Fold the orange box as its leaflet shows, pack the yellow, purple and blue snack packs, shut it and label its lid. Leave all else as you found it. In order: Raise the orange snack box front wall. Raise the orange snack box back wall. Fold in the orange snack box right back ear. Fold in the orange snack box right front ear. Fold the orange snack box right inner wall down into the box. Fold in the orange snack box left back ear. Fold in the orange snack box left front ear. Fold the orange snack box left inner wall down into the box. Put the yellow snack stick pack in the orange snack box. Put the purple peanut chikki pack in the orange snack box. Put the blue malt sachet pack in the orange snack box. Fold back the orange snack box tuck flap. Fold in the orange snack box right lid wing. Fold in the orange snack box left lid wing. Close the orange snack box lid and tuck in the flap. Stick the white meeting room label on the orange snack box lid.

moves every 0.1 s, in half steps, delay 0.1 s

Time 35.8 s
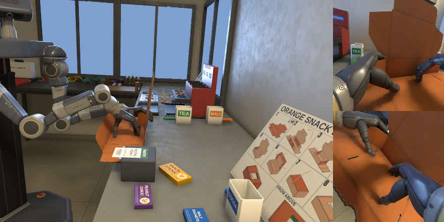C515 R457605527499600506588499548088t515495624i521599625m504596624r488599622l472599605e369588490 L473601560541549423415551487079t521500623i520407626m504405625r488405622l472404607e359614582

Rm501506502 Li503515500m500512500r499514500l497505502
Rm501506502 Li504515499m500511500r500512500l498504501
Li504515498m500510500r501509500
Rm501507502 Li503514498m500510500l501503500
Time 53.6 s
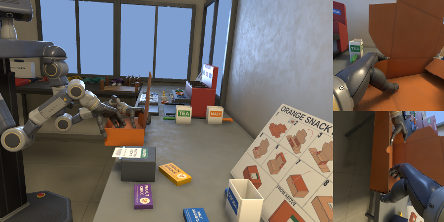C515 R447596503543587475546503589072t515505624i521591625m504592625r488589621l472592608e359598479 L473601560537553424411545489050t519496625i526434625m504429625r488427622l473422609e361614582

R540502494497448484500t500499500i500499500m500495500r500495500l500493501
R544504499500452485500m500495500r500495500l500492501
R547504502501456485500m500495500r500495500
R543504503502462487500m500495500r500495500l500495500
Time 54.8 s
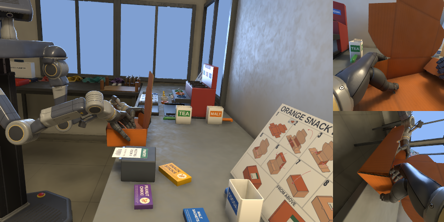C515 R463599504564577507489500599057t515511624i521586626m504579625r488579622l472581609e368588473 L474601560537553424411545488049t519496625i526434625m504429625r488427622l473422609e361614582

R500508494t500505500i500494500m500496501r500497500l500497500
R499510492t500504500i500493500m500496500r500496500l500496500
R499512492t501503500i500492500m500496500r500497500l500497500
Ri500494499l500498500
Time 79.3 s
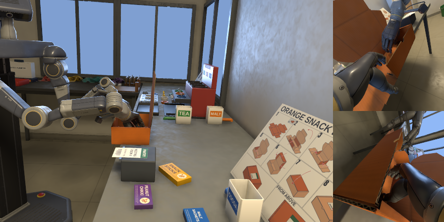C515 R471605524550586508492495600062t511511624i520586625m504588625r487589622l473591609e377577484 L444598565513595472427528562088t515505624i521402625m504401625r488401622l472401605e370612586

L488464562499496490500
L477486566491494480500
L467512569481494473500
L459532570475494466500
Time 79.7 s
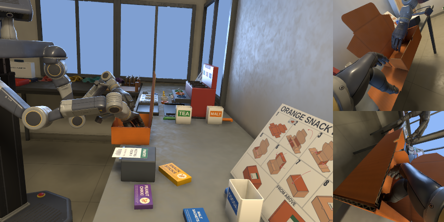C515 R471605524550586508492495600062t511511624i520586625m504588625r487589622l473591609e377577484 L444591579521593470428535560088t515505624i521402625m504401625r488401622l472401605e374611589

L454542567471494463500
L448548561471494461500
L440556557468494460500
L444566549471494463500
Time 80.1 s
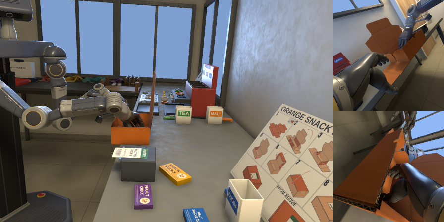C515 R471605524550586508492495600062t511511624i520586625m504588625r487589622l473591609e377577484 L435599594546576454440565546088t515505624i522402625m504401625r488401622l472401605e354614582

L456578539475494468500
L476592524483496478500
L498602513490498488500
L519590507496498495500
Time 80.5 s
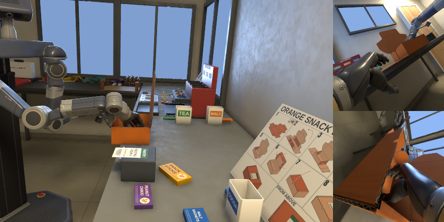C515 R471605524550586508492495600062t511511624i520586625m504588625r487589622l473591609e377577484 L426615602564552444456585529088t515505624i522402625m504401625r488401622l472401605e345614577

L534564502
L539530502
L537498505501500502500
L530466507
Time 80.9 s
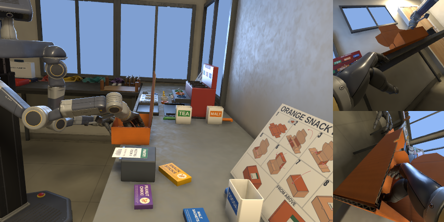C515 R471605524550586508492495600062t511511624i520586625m504588625r487589622l473591609e377577484 L432629604566549443458587526088t515505624i522402625m504401625r488401622l472401605e350614580

L515434508
L504414501503502501500
L501402489504504501500
L504400473507506502500m499500500
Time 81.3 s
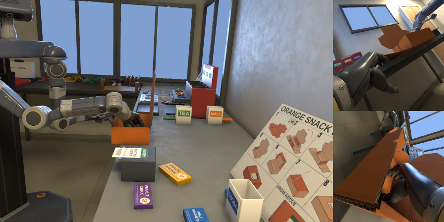C515 R471605524550586508492495600062t511511624i520586625m504588625r487589622l473591609e377577484 L437614605565551443457586528088t515505624i522402625m504402625r488401622l472401605e353614581

L506400458508510506500
L509408449512514505500
L515424447517518501500i499498500
L518442452523520499500
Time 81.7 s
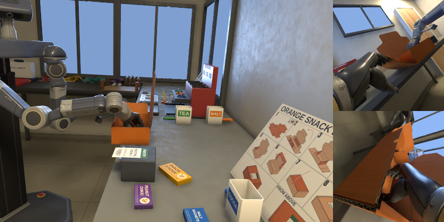C515 R471605524550586508492495600062t511511624i520586625m504588625r487589622l473591609e377577484 L438596597559557443457582537087t515505624i521404626m504402625r488401622l472401605e355614582

L521454455525522498500
L522462457527522498500i500497499
L522470457528522495500e551488528
L525476460529524493500
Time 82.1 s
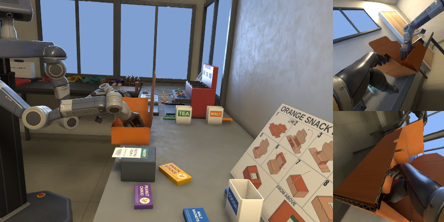C515 R471605524550586508492495600062t511511624i520586625m504588625r487589622l473591609e377577484 L443585586550568446466572560088t515505624i520402626m504402625r488401622l472401605e369612589

L527480466530524490500
L530482468530526490500i501499500
L530482468532526490500i501499500
L521486474524520490500e540480521
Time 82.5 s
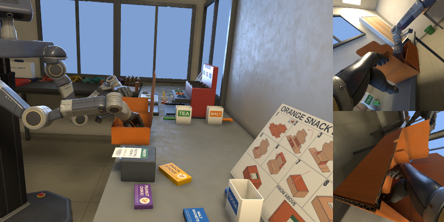C515 R471605524550586508492495600062t511511624i520586625m504588625r487589622l473591609e377577484 L449581579545576454485558580089t515505624i521401625m504402625r488401622l472401605e382607594

L508494487511508494500e512492513
hold
hold
L514498483509504495500t500496500i500504500m500504500r500504500l500503502
